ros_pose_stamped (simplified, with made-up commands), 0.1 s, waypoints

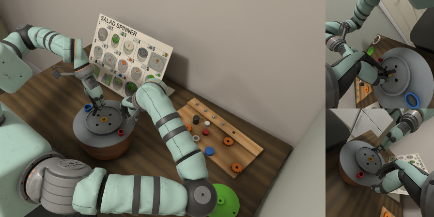R 397 -138 188, 0 0 -100, 16 99 0, 26, tips 12 20 105, 20 59 105, 5 59 105. L 359 -21 197, 5 2 -100, 13 99 2, 11, tips 13 -20 105, 13 -50 106, 6 -37 55. Base. Camera -8 -572 878, 54 40 -74, 62 -78 3
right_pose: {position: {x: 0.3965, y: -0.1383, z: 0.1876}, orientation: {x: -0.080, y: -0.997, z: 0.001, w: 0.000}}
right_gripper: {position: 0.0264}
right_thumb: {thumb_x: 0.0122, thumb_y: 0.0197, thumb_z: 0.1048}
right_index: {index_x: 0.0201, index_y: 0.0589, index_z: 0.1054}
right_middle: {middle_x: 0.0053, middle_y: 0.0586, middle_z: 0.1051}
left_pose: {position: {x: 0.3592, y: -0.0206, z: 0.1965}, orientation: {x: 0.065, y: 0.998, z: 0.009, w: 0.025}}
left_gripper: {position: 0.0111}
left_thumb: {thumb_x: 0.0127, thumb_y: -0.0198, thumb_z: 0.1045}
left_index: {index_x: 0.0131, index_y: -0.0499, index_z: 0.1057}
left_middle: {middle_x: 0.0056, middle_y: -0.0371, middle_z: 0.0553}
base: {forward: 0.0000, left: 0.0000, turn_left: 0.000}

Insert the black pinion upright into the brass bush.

right_pose: {position: {x: 0.3965, y: -0.1384, z: 0.1878}, orientation: {x: -0.080, y: -0.997, z: 0.001, w: 0.000}}
right_gripper: {position: 0.0259}
right_thumb: {thumb_x: 0.0123, thumb_y: 0.0196, thumb_z: 0.1047}
right_index: {index_x: 0.0209, index_y: 0.0583, index_z: 0.1052}
right_middle: {middle_x: 0.0053, middle_y: 0.0590, middle_z: 0.1057}
left_pose: {position: {x: 0.3587, y: -0.0279, z: 0.1993}, orientation: {x: 0.150, y: 0.984, z: -0.002, w: 0.097}}
left_gripper: {position: 0.0000}
left_thumb: {thumb_x: 0.0138, thumb_y: -0.0277, thumb_z: 0.1026}
left_index: {index_x: 0.0141, index_y: -0.0426, index_z: 0.1036}
left_middle: {middle_x: 0.0055, middle_y: -0.0371, middle_z: 0.0551}
base: {forward: -0.0001, left: -0.0004, turn_left: 0.000}
